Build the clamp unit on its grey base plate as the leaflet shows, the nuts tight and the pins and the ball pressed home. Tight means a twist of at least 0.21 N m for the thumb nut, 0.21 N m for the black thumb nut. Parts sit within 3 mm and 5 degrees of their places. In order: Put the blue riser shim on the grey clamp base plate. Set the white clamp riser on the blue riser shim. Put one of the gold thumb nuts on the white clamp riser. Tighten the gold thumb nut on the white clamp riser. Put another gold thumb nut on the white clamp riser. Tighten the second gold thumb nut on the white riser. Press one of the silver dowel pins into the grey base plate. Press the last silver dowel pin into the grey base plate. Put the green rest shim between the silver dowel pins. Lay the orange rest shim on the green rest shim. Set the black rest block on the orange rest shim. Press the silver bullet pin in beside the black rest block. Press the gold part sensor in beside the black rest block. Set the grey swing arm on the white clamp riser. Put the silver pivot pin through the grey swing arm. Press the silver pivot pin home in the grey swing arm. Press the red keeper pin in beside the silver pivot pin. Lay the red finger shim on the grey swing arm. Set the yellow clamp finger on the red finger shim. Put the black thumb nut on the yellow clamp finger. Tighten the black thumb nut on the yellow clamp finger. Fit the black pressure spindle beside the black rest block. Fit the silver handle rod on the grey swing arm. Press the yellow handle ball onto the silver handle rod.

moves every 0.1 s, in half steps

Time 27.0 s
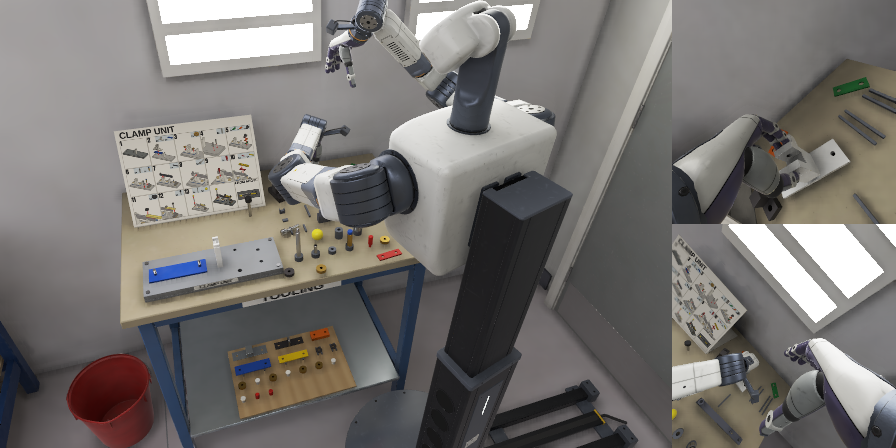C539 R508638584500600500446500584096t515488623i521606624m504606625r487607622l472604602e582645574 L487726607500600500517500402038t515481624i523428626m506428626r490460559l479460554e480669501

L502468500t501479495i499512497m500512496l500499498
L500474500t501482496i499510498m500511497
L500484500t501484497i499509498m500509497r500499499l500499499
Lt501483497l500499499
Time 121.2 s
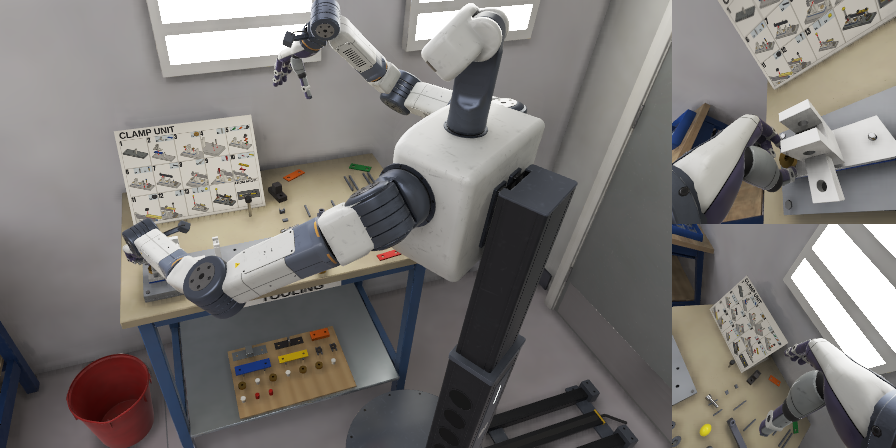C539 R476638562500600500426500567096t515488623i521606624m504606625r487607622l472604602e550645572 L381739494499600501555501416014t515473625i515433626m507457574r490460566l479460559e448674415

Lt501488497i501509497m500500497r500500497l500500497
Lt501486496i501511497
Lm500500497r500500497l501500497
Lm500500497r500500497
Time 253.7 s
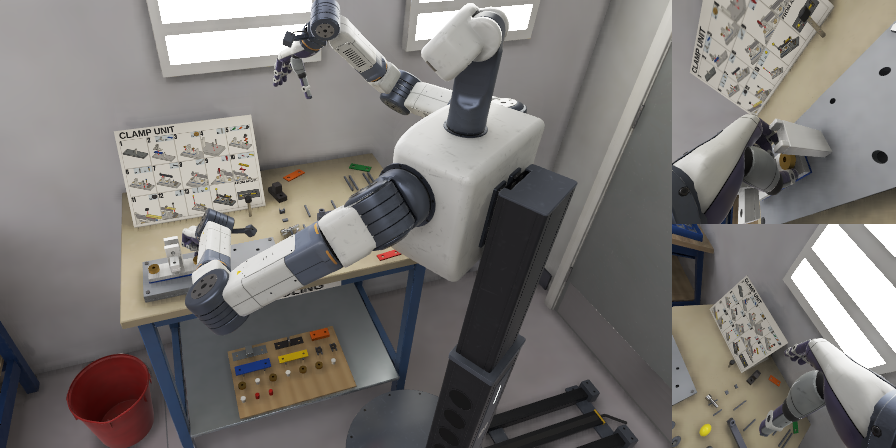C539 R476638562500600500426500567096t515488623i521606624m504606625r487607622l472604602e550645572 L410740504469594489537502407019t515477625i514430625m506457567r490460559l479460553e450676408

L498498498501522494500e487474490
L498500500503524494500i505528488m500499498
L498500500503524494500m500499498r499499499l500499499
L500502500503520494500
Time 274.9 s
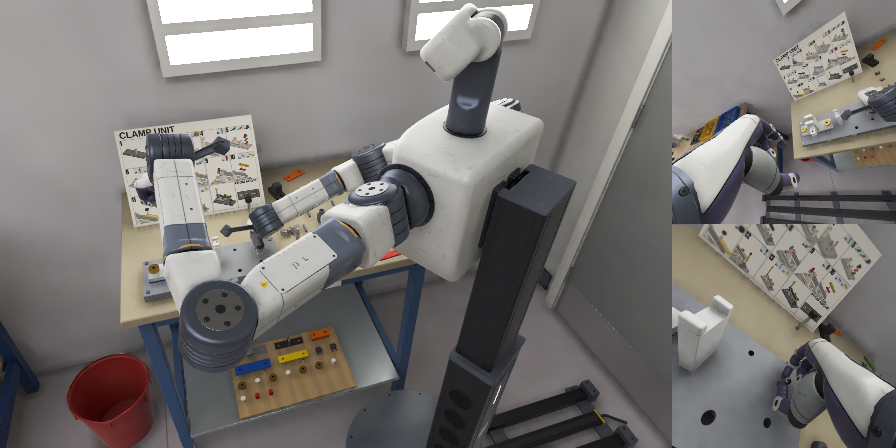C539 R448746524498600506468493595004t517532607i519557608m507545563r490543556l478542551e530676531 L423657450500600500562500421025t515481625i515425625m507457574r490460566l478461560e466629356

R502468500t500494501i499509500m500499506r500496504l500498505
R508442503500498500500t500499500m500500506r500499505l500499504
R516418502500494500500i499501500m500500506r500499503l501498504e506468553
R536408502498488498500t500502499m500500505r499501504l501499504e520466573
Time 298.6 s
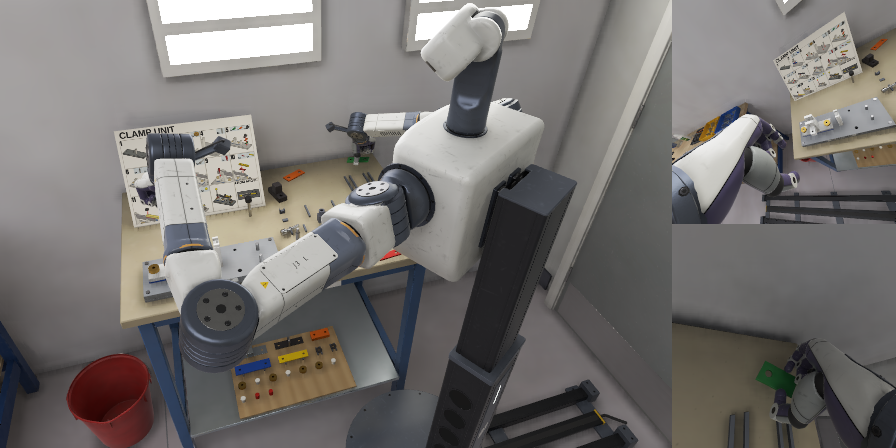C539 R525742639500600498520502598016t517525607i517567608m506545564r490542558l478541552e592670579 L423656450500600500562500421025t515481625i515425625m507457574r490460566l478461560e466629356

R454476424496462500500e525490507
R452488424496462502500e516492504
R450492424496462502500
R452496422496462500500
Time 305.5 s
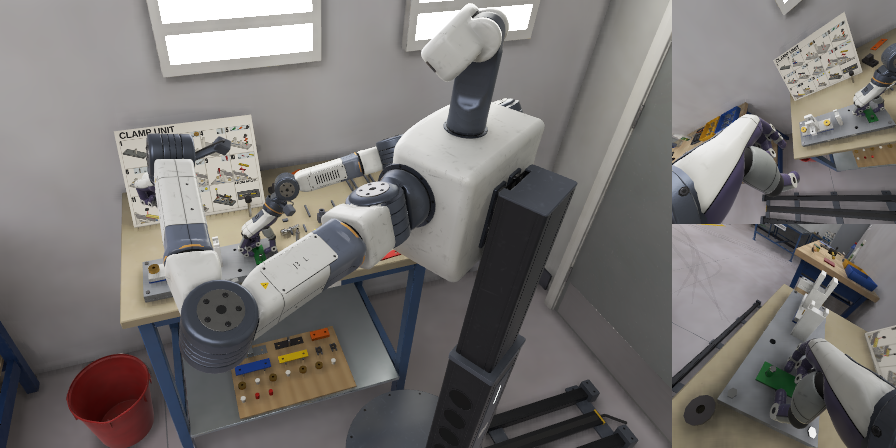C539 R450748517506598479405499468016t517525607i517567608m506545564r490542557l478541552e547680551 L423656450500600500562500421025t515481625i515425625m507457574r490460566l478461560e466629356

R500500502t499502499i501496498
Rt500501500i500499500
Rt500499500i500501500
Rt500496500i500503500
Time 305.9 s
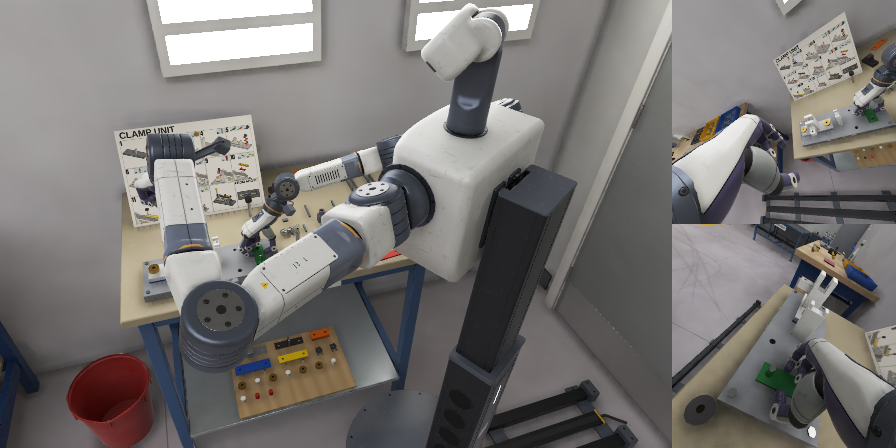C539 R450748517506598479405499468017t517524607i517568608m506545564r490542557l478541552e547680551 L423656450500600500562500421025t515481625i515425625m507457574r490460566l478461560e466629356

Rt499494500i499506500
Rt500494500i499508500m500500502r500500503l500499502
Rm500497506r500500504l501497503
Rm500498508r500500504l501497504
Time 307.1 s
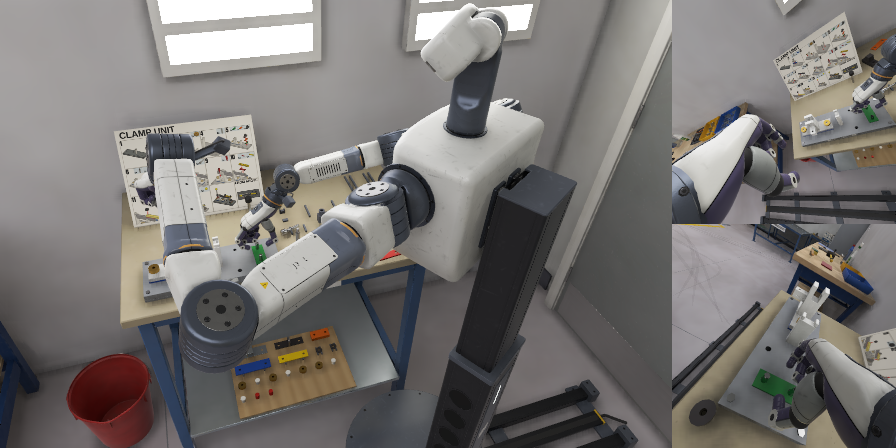C539 R450739517506598479405499468028t517518607i516576608m506544578r490541566l478539559e548678555 L423656450500600500562500421025t515481625i515425625m507457574r490460566l478461560e466629356

R500460500m500499495
R500472500500500498500
R500484500
R500492500
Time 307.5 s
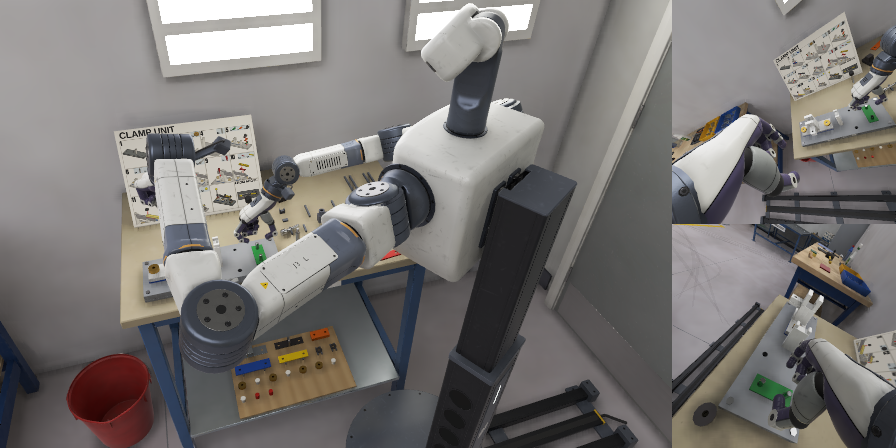C539 R450734517506598480405500469027t517518607i516576608m506543574r490540566l478539559e548675557 L423656450500600500562500421025t515481625i515425625m507457574r490460566l478461560e466629356

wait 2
R500500500
hold
B500499503
B499498513
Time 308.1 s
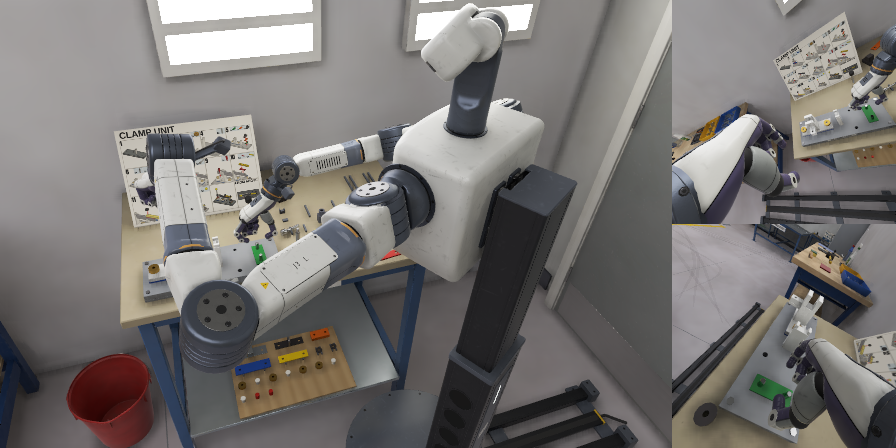C539 R450734517507598480405500468027t517518607i516576608m506543574r490540566l478539559e547675557 L423656450500600500562500421025t515481625i515425625m507457574r490460566l478461560e466629356

B497496528
B496493542
B494491554
B493490562
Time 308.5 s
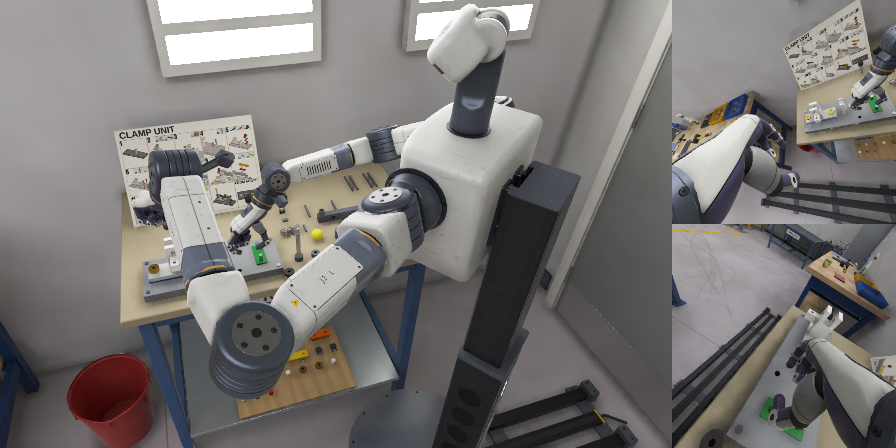C539 R446734503509598480410500457027t517518607i516576608m506543574r490540566l478539559e538675554 L427657433500600500571500429025t515481625i515425625m507457574r490460566l478461560e481629344

B492489569
B491489571
B490489571
B490491568
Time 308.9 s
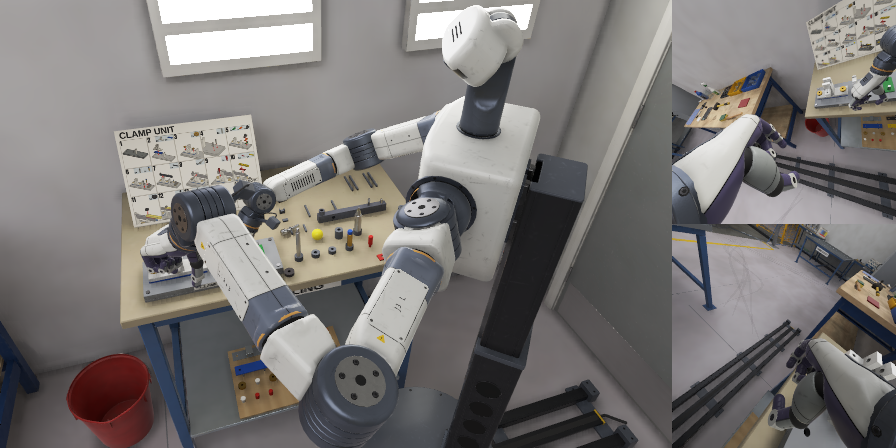C539 R443734476513598483421500439027t517518607i516576608m506543574r490540566l478539559e523675545 L440656403499600500584501446025t515481625i515425625m507457574r490460566l478461560e512629329

B491492562
B492494553
B494496540
B496497526
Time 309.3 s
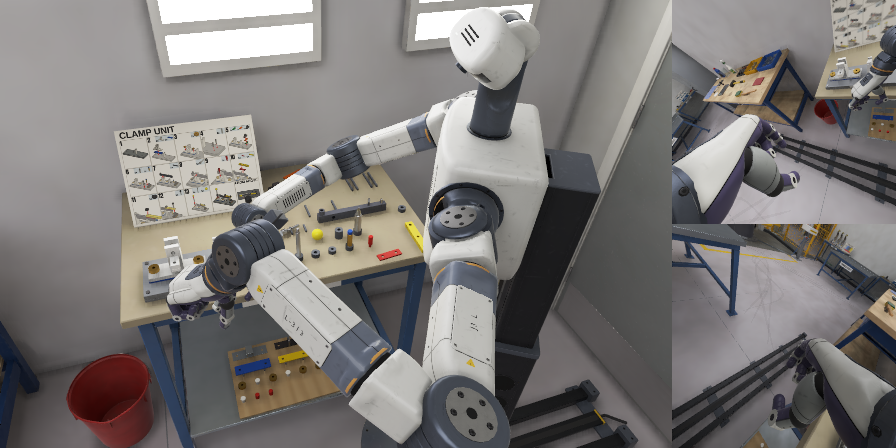C539 R446734454516598485432500427027t517518607i516576608m506543574r490540566l478539559e512675536 L455656382499600500592501460025t515481625i515425625m507457574r490460566l478461560e538629320

B498499512
hold
hold
hold
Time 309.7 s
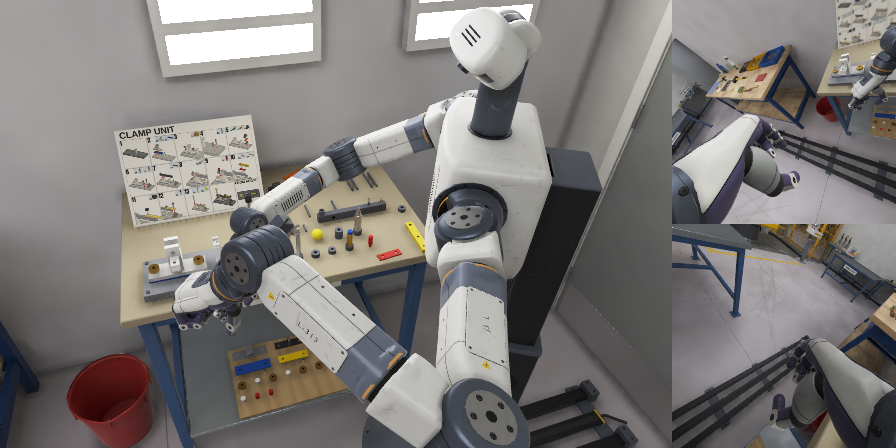C539 R446734451516598486434500425027t517518607i516576608m506543574r490540566l478539559e511675534 L456656380500600500593500462025t515481625i515425625m507457574r490460566l478461560e541629319

hold
hold
R500486500
R501470506500502500500
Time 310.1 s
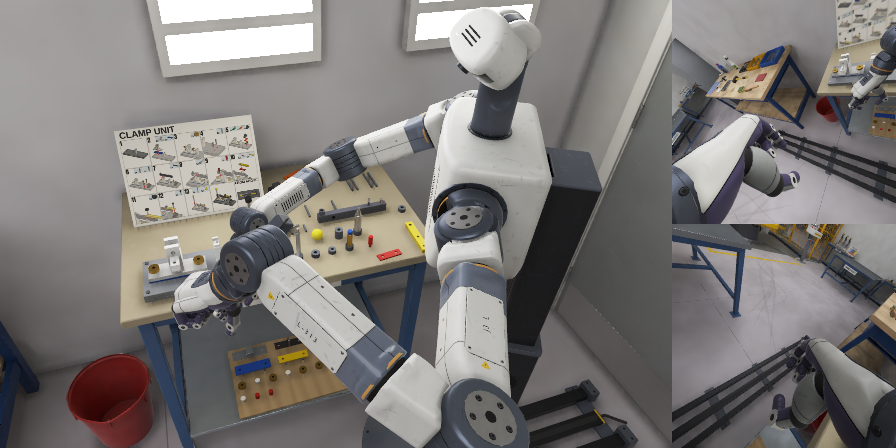C539 R447733451516598486434500425027t517518607i516576608m506543574r490540566l478539559e511675534 L456656379500600500593500462025t515481625i515425625m507457574r490460566l478461560e541629319

R502454532502508500500
R507454565504516498500
R512464594506522499500
R514482606506526499500
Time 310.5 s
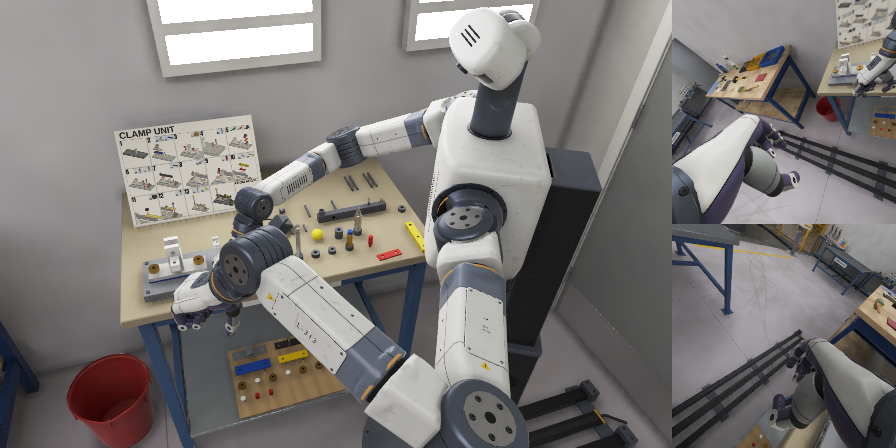C539 R448725463515598487426502432027t517518607i516576608m506543574r490540566l478539559e514671546 L456657379500600500593500462025t515481625i515425625m507457574r490460566l478461560e541629319

R515496614506528499500e543486585
R515502614506530499500
R513504614506530499500
R515506614506530499500
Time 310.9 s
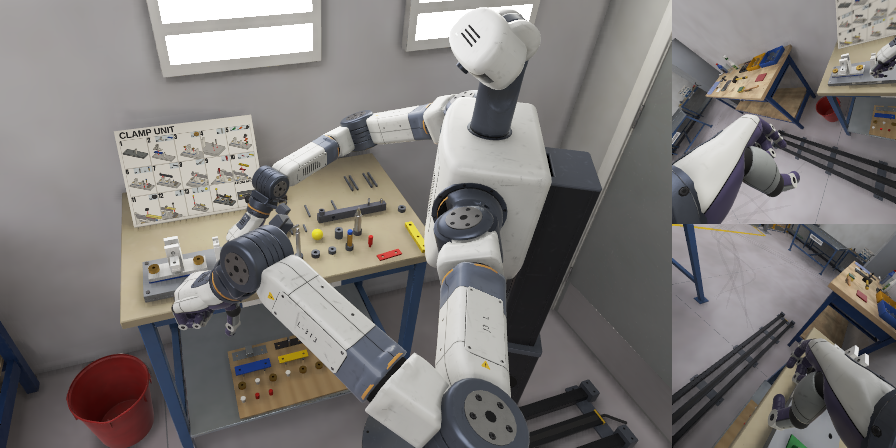C539 R451724486512599488414504449027t517518607i516576608m506543574r490540566l478539559e524669563 L456656379500600500593500462025t515481625i515425625m507457574r490460566l478461560e541629319

R513506612506528499500
R515506616506528499500
R515506614506528499500e554482554
R515506614506530499500e553478550
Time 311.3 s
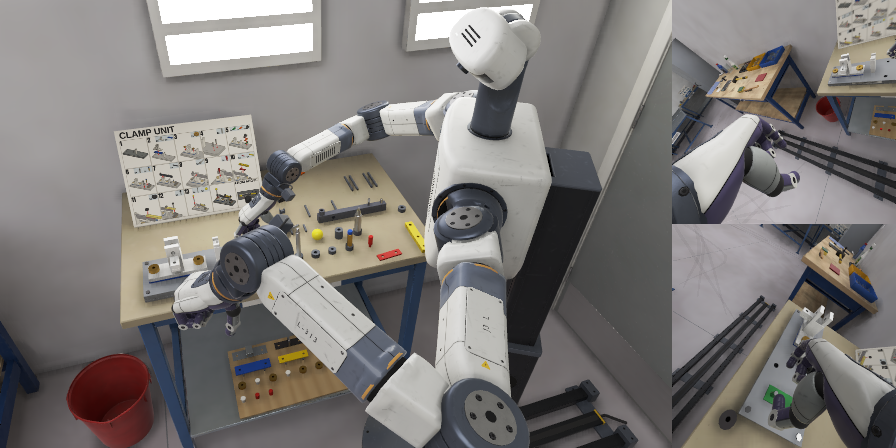C539 R453725507511599489406506466027t517518607i516576608m506543574r490540566l478539559e535667575 L456656379500600500593500462025t515481625i515425625m507457574r490460566l478461560e541629319

R513506614506530499500
R513506614506528499500
R513506614506528501500
R515506612506530501500
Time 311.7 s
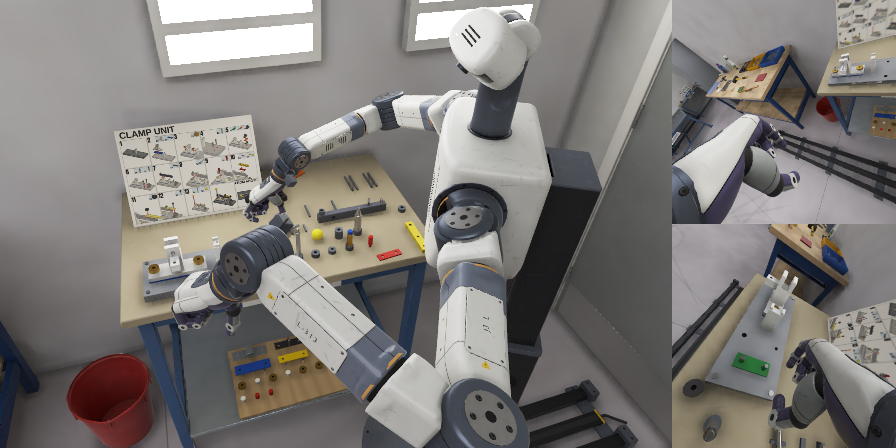C539 R456727534509599491401508489027t517518607i516576608m506543574r490540566l478539559e546663583 L456656379500600500593500462025t515481625i515425625m507457574r490460566l478461560e541629319

R513506614506530501500
R513506614506530501500
R515506616506530501500e540478523
R515504616504530500500
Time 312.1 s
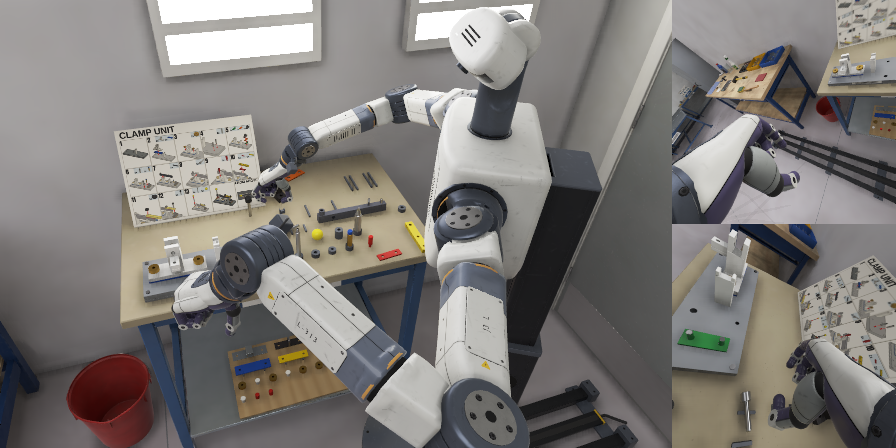C539 R459728557506600493401507511027t517518607i516576608m506543574r490540566l478539559e555660589 L456656379500600500593500462025t515481625i515425625m507457574r490460566l478461560e541629319

R513506614504528500500
R513506614504528500500
R515506612506530501500
R515506616506530503500
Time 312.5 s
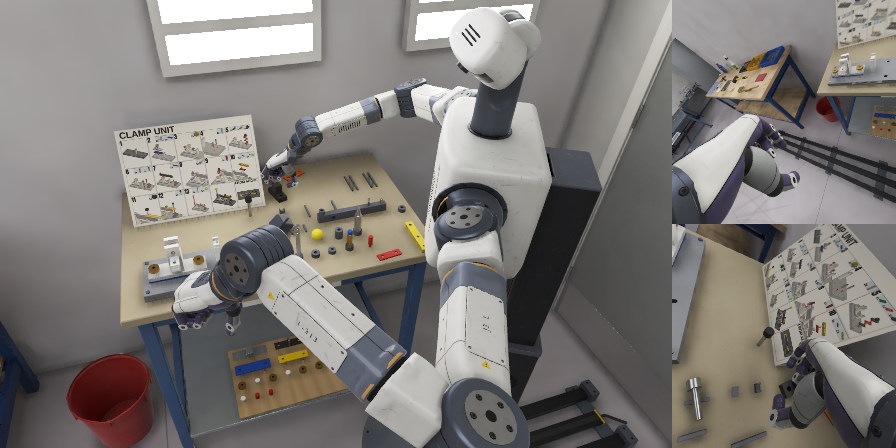C539 R462729581505600495405506531027t517518607i516576608m506543574r490540566l478539559e561657591 L456656379500600500593500462025t515481625i515425625m507457574r490460566l478461560e541629319

R513506616506530503500
R515508614504530502500e511492505
R516512610504530502500e506496503
R514514610504528502500e498500500
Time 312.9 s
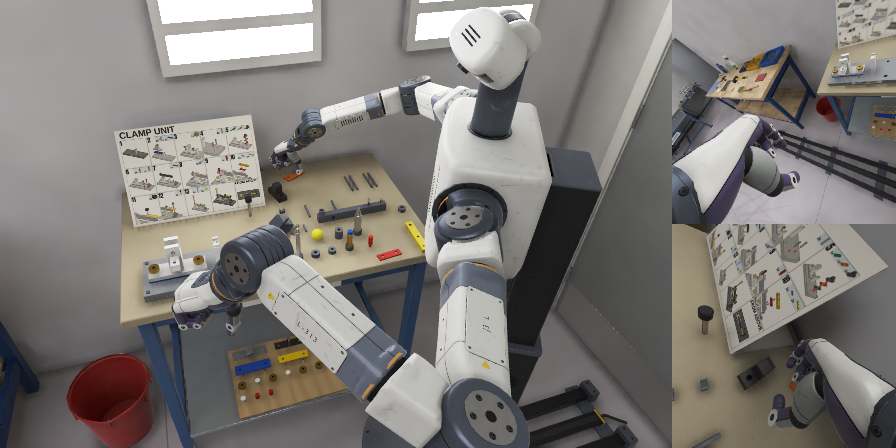C539 R465731604502600497414504550027t517518607i516576608m506543574r490540566l478539559e564656592 L456656379500600500593500462025t515481625i515425625m507457574r490460566l478461560e541629319

R512524606504528502500e491508495
R511532600504526502500e481514492
R510544586504522500500
R508554567504518500500
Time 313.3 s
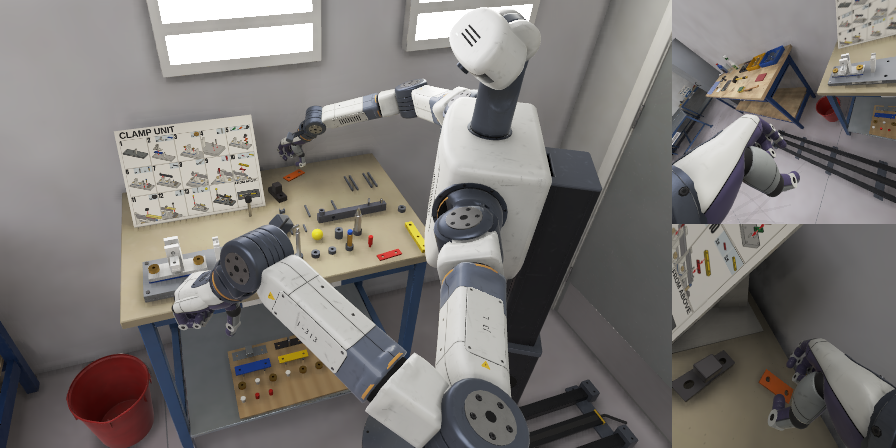C539 R467736623501600498423502564027t517518607i516576608m506543574r490540566l478539559e561659591 L456656379500600500593500462025t515481625i515425625m507457574r490460566l478461560e541629319

R505558543502512502500
R502554522
R499538508502502500500
R500526500
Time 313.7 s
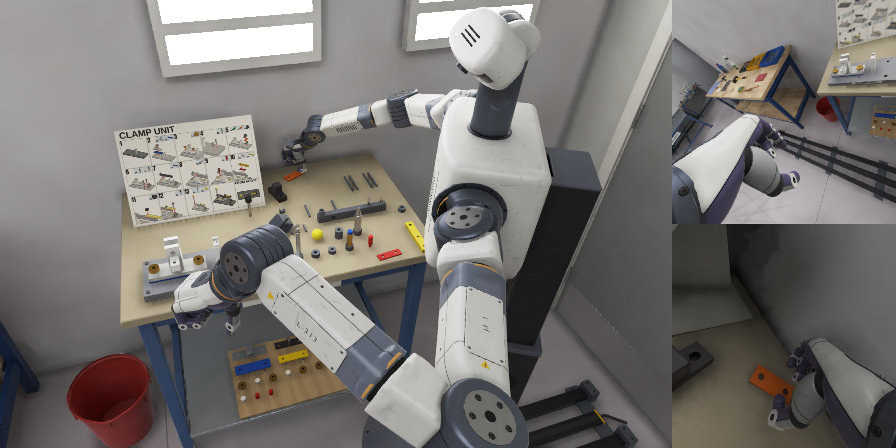C539 R468747631500600499428501569027t517518607i516576608m506543574r490540566l478539559e556664587 L456656380500600500593500462025t515481625i515425625m507457574r490460566l478461560e541629319

R500512498
hold
R500500500
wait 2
R500502500
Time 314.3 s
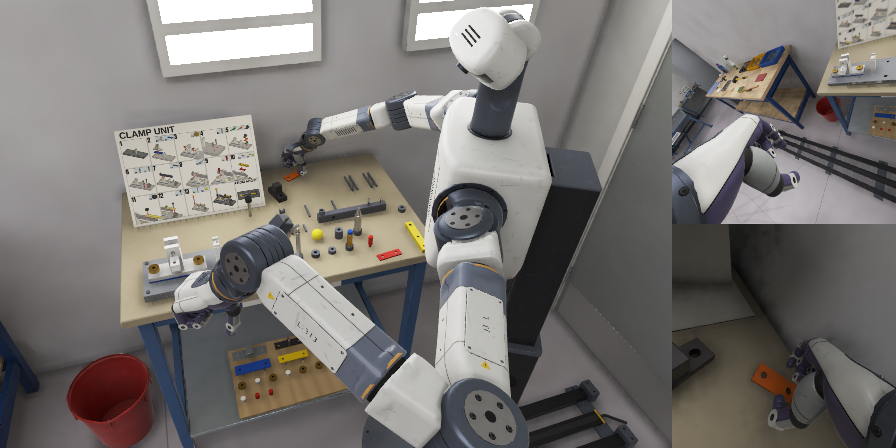C539 R468749631500600499428501569027t517518607i516576608m506543574r490540566l478539559e555665586 L456656379500600500593500462025t515481625i515425625m507457574r490460566l478461560e541629319

R500508500
R498512500
R498512500
R498512500
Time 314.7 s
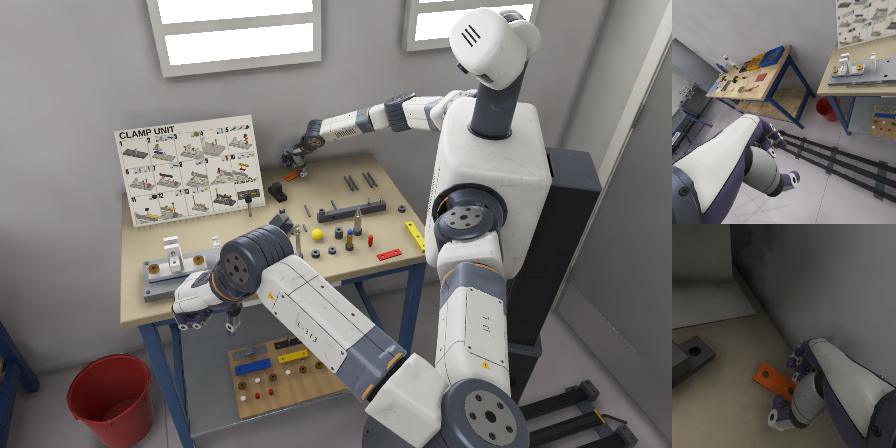C539 R468751631500600499428501569027t517518607i516576608m506543574r490540566l478539559e554666586 L456656379500600500593500462025t515481625i515425625m507457574r490460566l478461560e541629319

R500512500
R500512500
R500512500
R500512498
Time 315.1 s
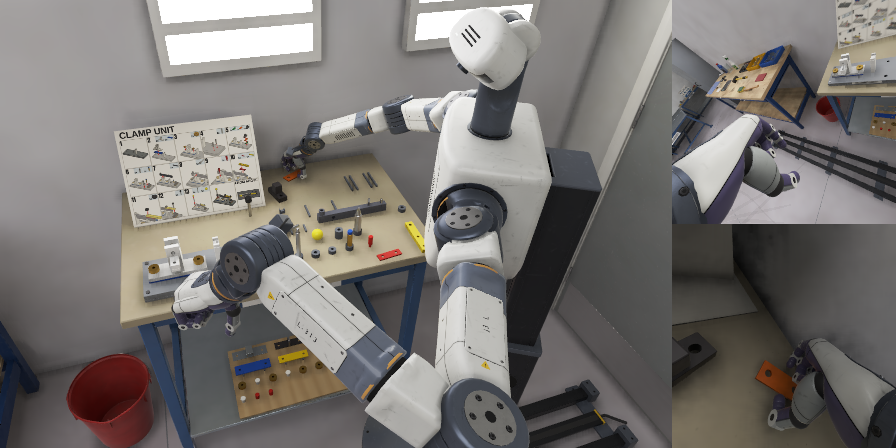C539 R468753631500600499428501570027t517518607i516576608m506543574r490540566l478539559e553668584 L456656379500600500593500462025t515481625i515425625m507457574r490460566l478461560e541629319

R500512500
R500512500
R500512500
R500500500
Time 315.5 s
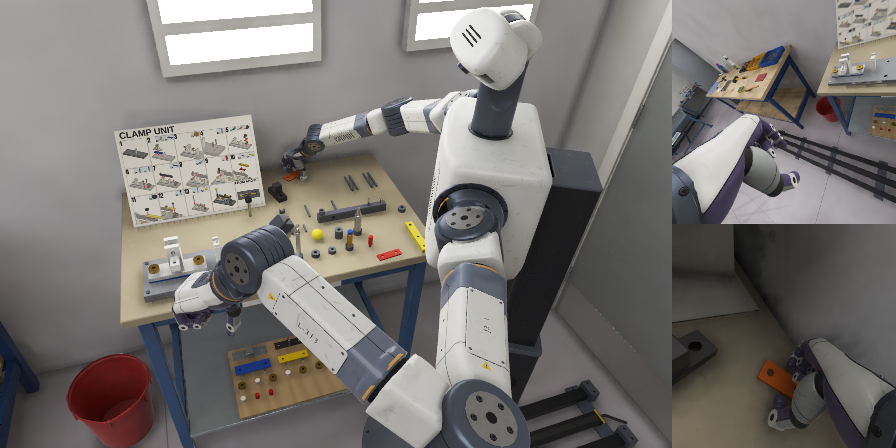C539 R467754631500600500428500569027t517518607i516576607m506543574r490540566l478539559e552669583 L457656379499600500593501462025t515481625i515425625m507457574r490460566l478461560e541629319

Rt499500500
hold
hold
hold
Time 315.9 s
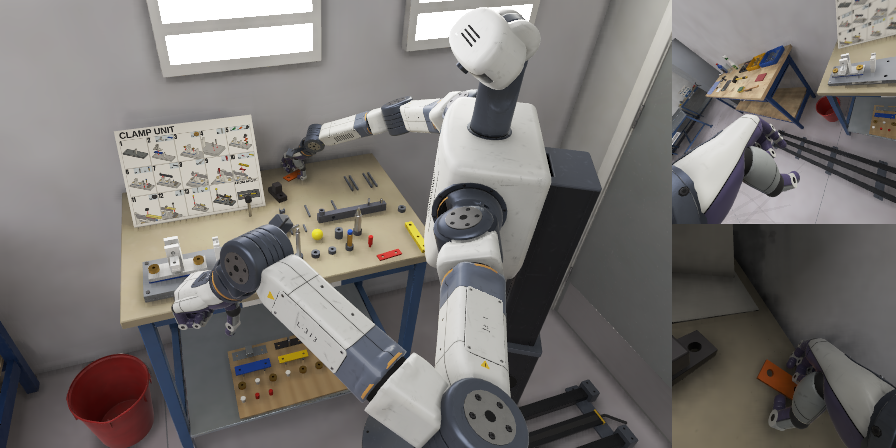C539 R467754631500600500428500570027t516518607i517575607m506543574r490540566l478539559e552668584 L456656379500600500593500462025t515481625i515425625m507457574r490460566l478461560e541629319

Ri499501500
Rt501505500i500495500
hold
hold
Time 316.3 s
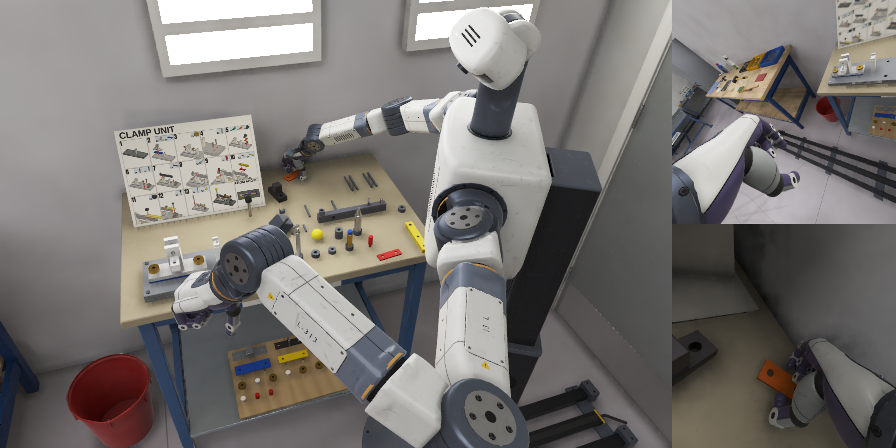C539 R467754631500600500428500569022t516521607i517573608m506543574r490540566l478539559e552668584 L456656379500600500593500462025t515481625i515425625m507457574r490460566l478461560e541629319

Ri501495500
Rt500501500i500495500
Rt500499500i501495500
R500500500t500496500i501495500
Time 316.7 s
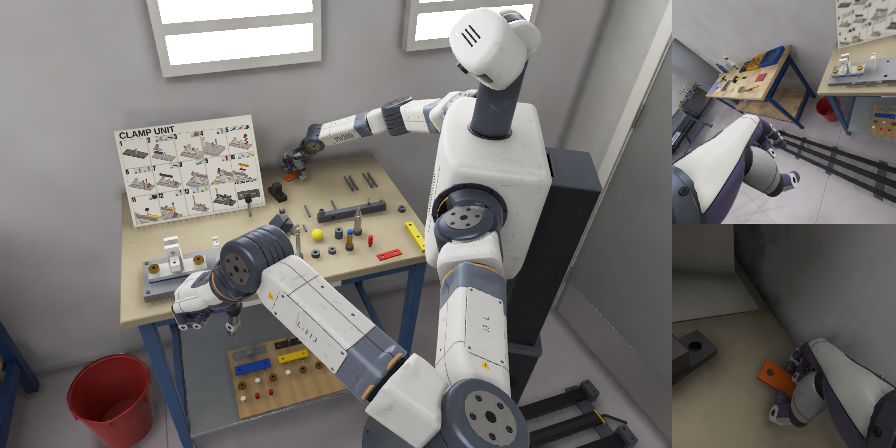C539 R467754631500600499428501569018t517523607i517567608m506543574r490540566l478539559e552668584 L456656379500600500593500462025t515481625i515425625m507457574r490460566l478461560e541629319

Rt500500499i500499500
R500502500t500504499i500499499m500500499r500500498l501500499
Rt500506499i500498499m500500497r500500497l501500497
R500504500r500500497
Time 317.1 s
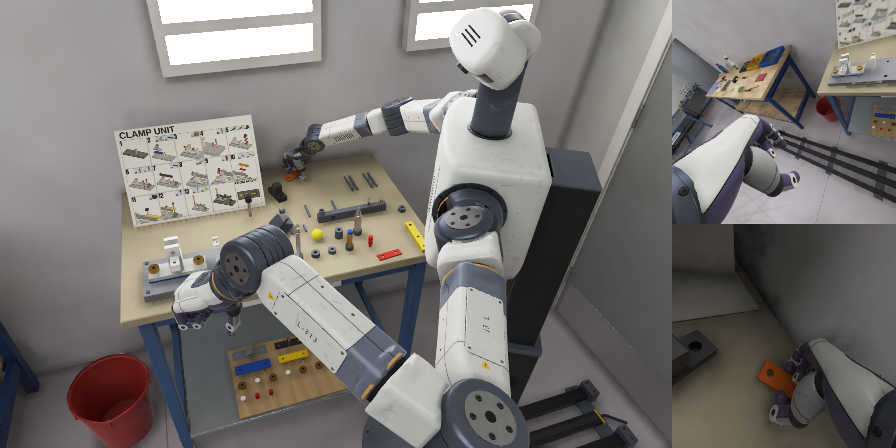C539 R467754631500600499428501569017t517523606i517566607m506543574r490540565l479539559e552669584 L456656379500600500593500462025t515481625i515425625m507457574r490460566l478461560e541629319

Ri500495498m500500497r500500497l500500497
Ri500496498m500500497r500500497
Ri501496498m500500497r500500497l500500498
Rm500500497r500500497l501501498
hold
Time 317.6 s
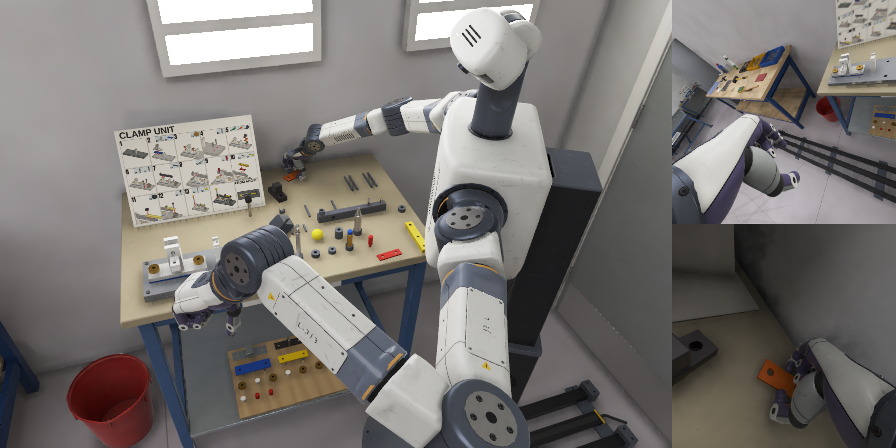C539 R468754631500600499428500569016t517525606i517567607m506544568r490540560l479540554e552669584 L456656379500600500593500462025t515481625i515425625m507457574r490460566l478461560e541629319

Rm500500497r500501498l500501498
hold
hold
R500500500m500501499r500501499
R500496500
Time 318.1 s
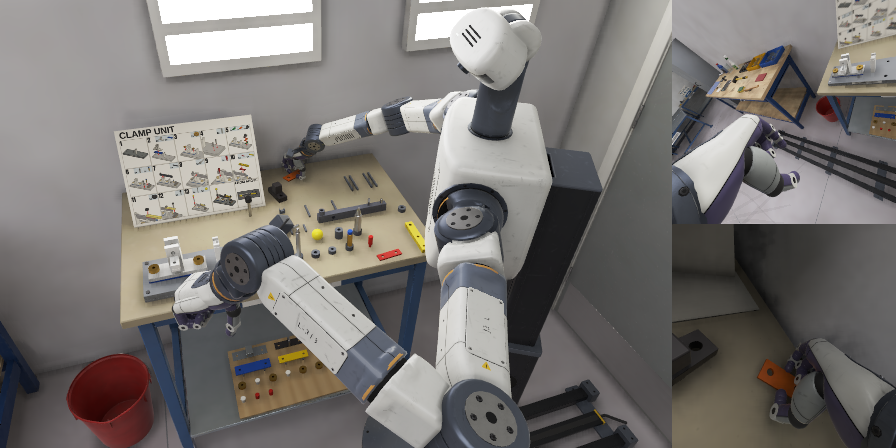C539 R468754631500600499428501569016t517525607i518567608m506544565r490541558l478541552e552669584 L456656379500600500593500462025t515481625i515425625m507457574r490460566l478461560e541629319

R500492500
R500486500
R500480500
R500480500
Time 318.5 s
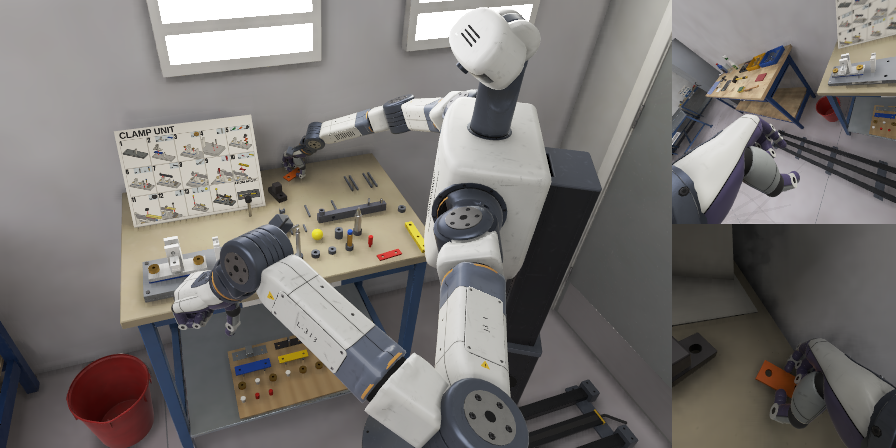C539 R468752631500600499428500569016t517525607i518567607m506544565r490542558l479541552e554667585 L456656379500600500593500462025t515481625i515425625m507457574r490460566l478461560e541629319

R500480502
R498482500
hold
R500496500
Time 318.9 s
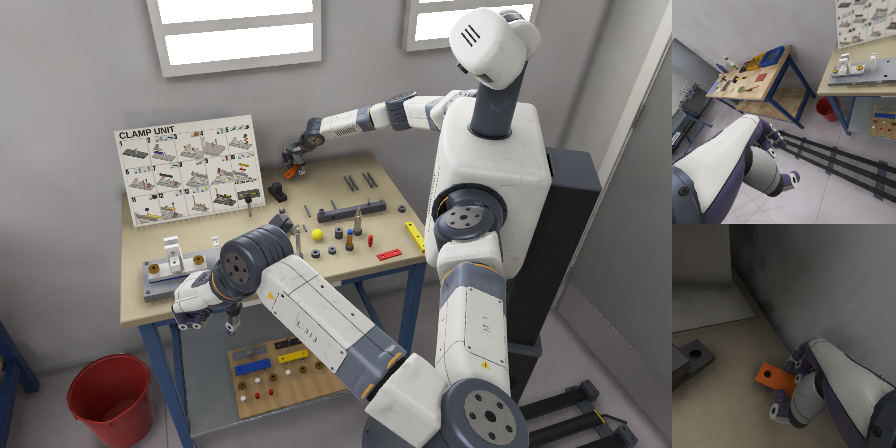C539 R467749631500600499428500569016t517525607i518567607m506544565r490542558l479541552e555666586 L456656380500600500593500462025t515481625i515425625m507457574r490460566l478461560e541629319

hold
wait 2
R500488498
R499474494
R496450481498494500500
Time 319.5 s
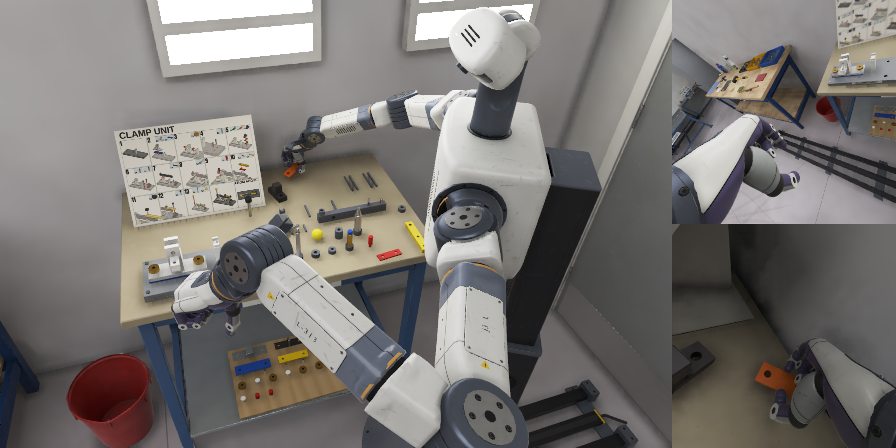C539 R467746631500600499428501570016t517525607i518567607m506544565r490542558l479541552e556664587 L456656380500600500593500462025t515481625i515425625m507457574r490460566l478461560e541629319

R492432461498488498500
R489430436496482498500
R487442416494478497500
R485458404492474497500
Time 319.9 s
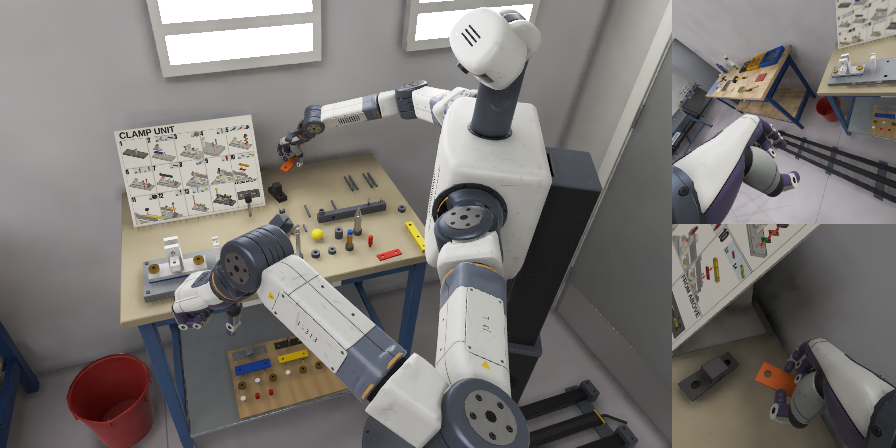C539 R466733619502600497421503561016t517525607i518567607m506544565r490542558l479541552e562658591 L456656379500600500593500462025t515481625i515425625m507457574r490460566l478461560e541629319

R481468397490472497500e507482507
R482480393490470499500
R482488393490470499500
R484494394490470499500
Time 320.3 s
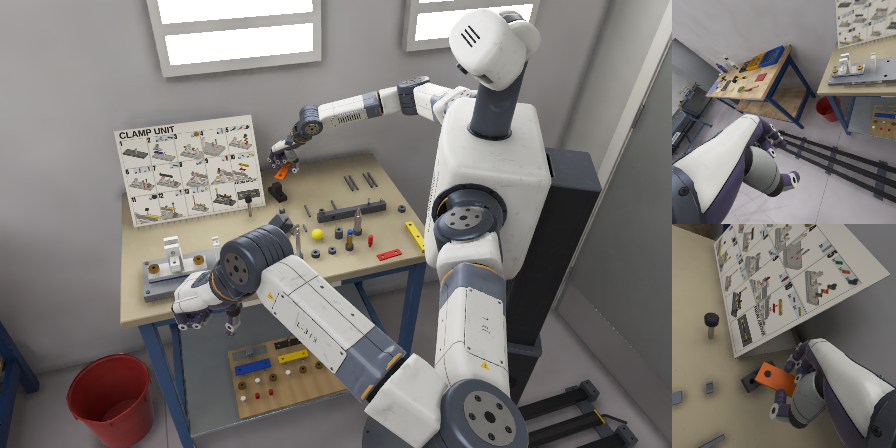C539 R462728597504600492410507543016t517525607i518567607m506544565r490542558l479541552e563656592 L456656379500600500593500462025t515481625i515425625m507457574r490460566l478461560e541629319

R482496391490470499500
R482500389490470499500
R482502393490472501500
R482504391490472501500e471512487
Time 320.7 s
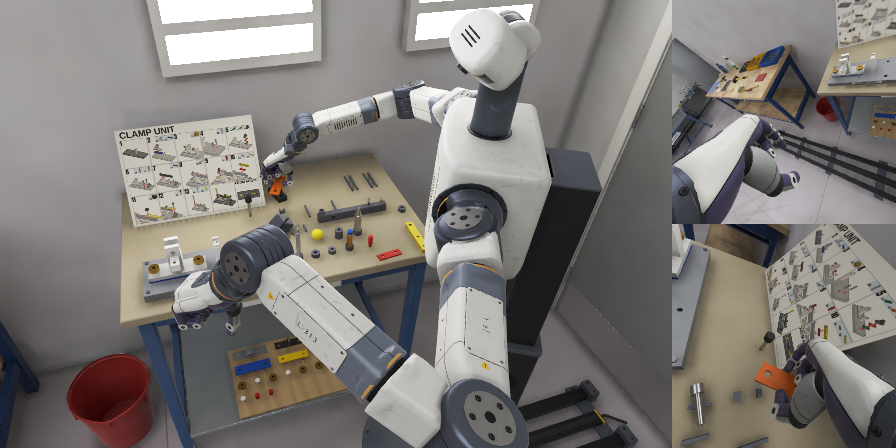C539 R459728575506599487403509523016t517525607i518567607m506544565r490542558l479541552e559659590 L456656379500600500593500462025t515481625i515425625m507457574r490460566l478461560e541629319

R482504391490470501500e467508486
R482504391490470501500
R482504393488472501500
R482504393488472503500
